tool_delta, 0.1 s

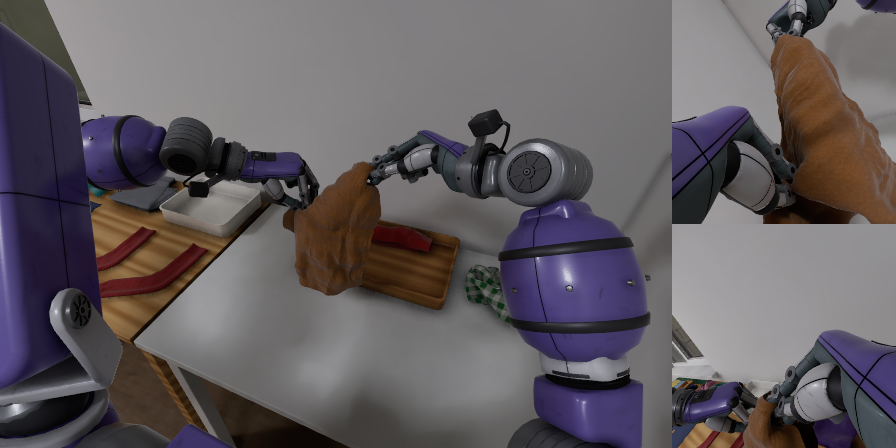R 50 257 454, -86 47 18, 16 -9 98, 0, tips 14 47 124, 25 49 125, 3 45 124, -10 44 55. L -64 366 526, 41 91 8, -89 42 -17, 0, tips 11 -37 125, 25 -45 124, 4 -49 126, -10 -44 55. Base. Camera 1468, -2 61 79, 100 3 0

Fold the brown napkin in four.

R500500500500500500501t503515494i495490496m502493496r500500500 L500500500t507475490i495508496m501511494r500500500
